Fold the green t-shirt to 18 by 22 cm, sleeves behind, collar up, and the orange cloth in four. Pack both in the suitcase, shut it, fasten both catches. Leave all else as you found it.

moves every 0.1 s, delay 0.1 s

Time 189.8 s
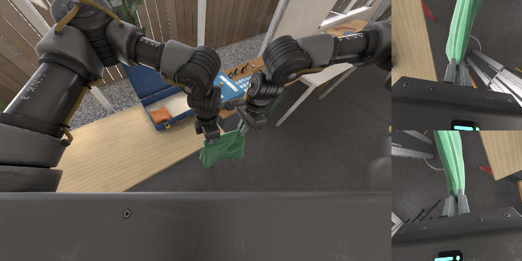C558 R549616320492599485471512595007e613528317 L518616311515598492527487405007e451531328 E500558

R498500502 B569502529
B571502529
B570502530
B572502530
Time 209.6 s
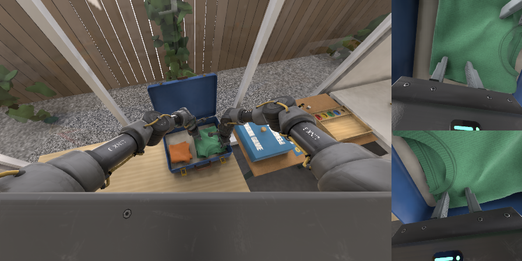C558 R545704351499600500471500596036e578589324 L510704364533594508529498404040e464599314 E500558

R500487500 L498480499499500502500
R499486500 L498480498499500502500
R499485500 L498483496499500503500
R499484500 L496489492499500503500
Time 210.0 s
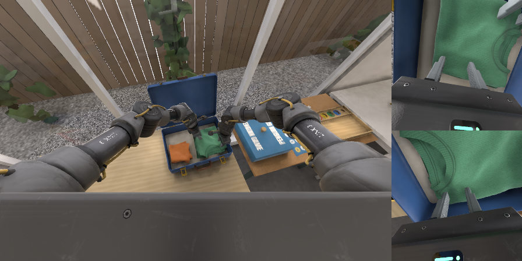C558 R545699350500600500471500596036e581586325 L510697364530595508529498404050e458592319 E500558

R499483500 L494493487499500504500
R498482499 L491494481499500505500e486488509
R497482499 L488495475498500506500
R496481500 L487497469498500507500
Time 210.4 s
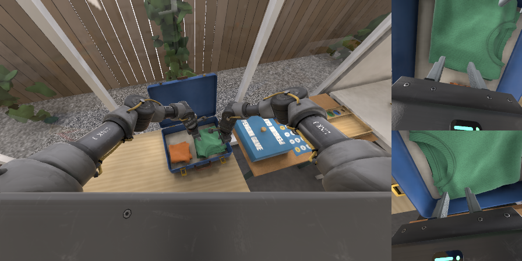C558 R545693350500600500471499596036e583582327 L507694358525597507529499404050e453588323 E500558

R495482499 L486497466498500507500
R494481500 L487498464498500506500
R492482499 L487498466498500506500
R491482500 L489499469498500506500e496496502
